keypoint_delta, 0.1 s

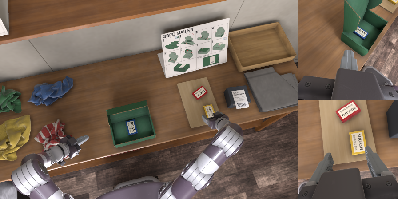R 340 1268 404, -14 81 58, 97 -1 24, 75. L -322 1190 262, 56 62 55, 70 -1 -71, 0. Base. Camera 1390, 0 93 37, 100 0 0

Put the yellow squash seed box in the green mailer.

R535516507503500501504498500 L500500501 B500500500
